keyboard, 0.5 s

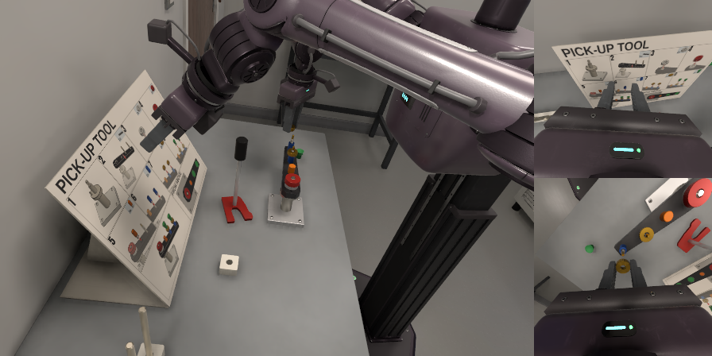R 125 426 777, 0 100 0, -57 0 -82, 25. L -134 302 455, -59 79 14, 24 0 97, 30. Base. Camera 584, 9 62 78, 99 -14 0

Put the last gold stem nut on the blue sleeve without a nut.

R> f4 q1 x25
